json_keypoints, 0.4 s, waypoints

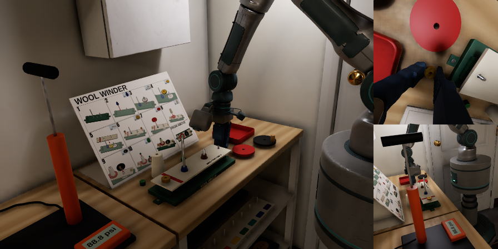R 515 83 12, -1 12 -99, -19 97 12, 23. Base. Camera -129 870 517, 66 -65 -37, -71 -70 -6
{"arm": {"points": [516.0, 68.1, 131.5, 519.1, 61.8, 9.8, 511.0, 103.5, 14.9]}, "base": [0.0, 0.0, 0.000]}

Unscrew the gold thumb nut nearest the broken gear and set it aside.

{"arm": {"points": [516.5, 68.4, 130.4, 519.8, 55.7, 8.1, 510.1, 108.5, 14.3]}, "base": [0.2, 0.0, 0.000]}
